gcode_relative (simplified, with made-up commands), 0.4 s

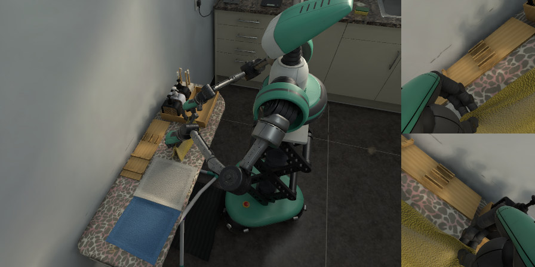R 478 9 862, 1 5 -100, 100 4 1, 1, tips 17 43 122, 23 59 125, 6 58 125, -10 43 56, -22 42 51. L 484 207 860, 0 -4 -100, -100 8 -1, 3, tips 16 -41 123, 24 -59 125, 6 -60 124, -10 -43 56, -22 -42 51. Base. Camera 75 925 1903, 23 -61 -76, -95 -30 -5

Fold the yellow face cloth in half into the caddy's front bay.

T1 G91 G1 X2.1 Y-3.9 Z37.9 A0.1 B-3.2 C0.0 S0.0
T2 G91 G1 X1.0 Y-3.6 Z37.8 A-0.3 B-3.0 C0.0 S0.0
